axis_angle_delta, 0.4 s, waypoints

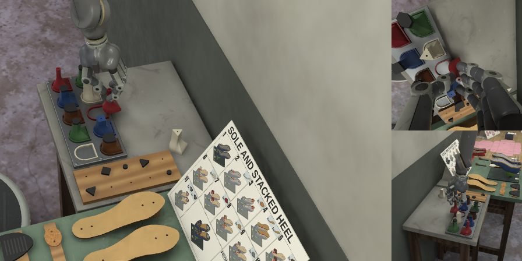R 564 -22 112, 17 -5 -98, 95 -25 18, 9, tips 0 -14 175, 30 8 176, 0 18 179, -30 10 176. Base. Camera 401 -1342 1437, 22 64 -74, 97 -20 12

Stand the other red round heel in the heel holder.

position: -4.4 -0.2 -0.2; rotation: -0.02 -0.20 -0.98 4.5; gripper: 0.0; thumb: 0.0 0.1 -0.1; index: 0.0 0.3 0.1; middle: 0.0 -0.7 -0.3; ring: 0.0 0.2 0.1
base: 0.0 0.0 0.0
